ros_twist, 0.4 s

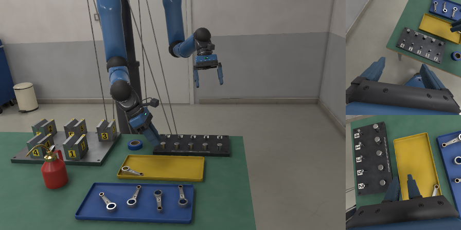R 470 -407 93, 41 25 -88, 50 -87 -1, 24. L 475 -45 214, 40 -38 -83, -74 -68 -5, 94. Base. Camera 1126 -1083 597, -59 70 -40, 78 62 -6

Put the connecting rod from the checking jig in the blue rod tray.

right_twist: {linear: {x: -0.057, y: -0.192, z: -0.001}, angular: {x: 0.00, y: -0.02, z: -0.72}}
right_gripper: {position: 0.024}
left_twist: {linear: {x: 0.000, y: 0.000, z: 0.000}, angular: {x: 0.00, y: 0.00, z: 0.00}}
left_gripper: {position: 0.094}
cmd_vel: {linear: {x: 0.000, y: 0.000}, angular: {z: 0.000}}
